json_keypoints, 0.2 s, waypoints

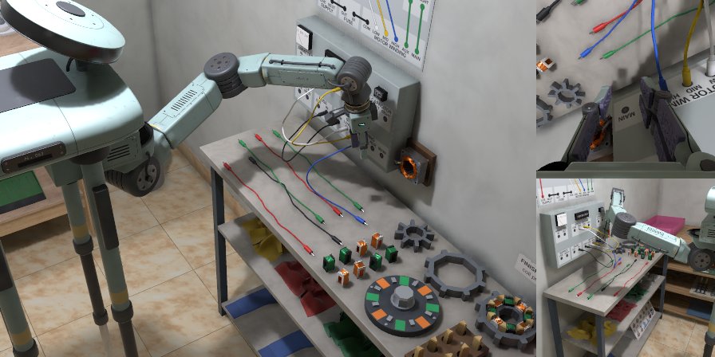R 802 -188 195, 23 3 -97, 43 90 13, 39. Base. Camera -186 -1264 1223, 42 66 -62, 85 -53 1
{"arm": {"points": [774.1, -191.3, 311.9, 789.6, -214.7, 191.5, 814.9, -161.5, 199.1]}, "base": [0.0, 0.0, 0.000]}

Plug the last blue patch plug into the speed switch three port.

{"arm": {"points": [769.4, -210.6, 285.3, 773.8, -230.3, 163.3, 810.8, -184.6, 171.8]}}
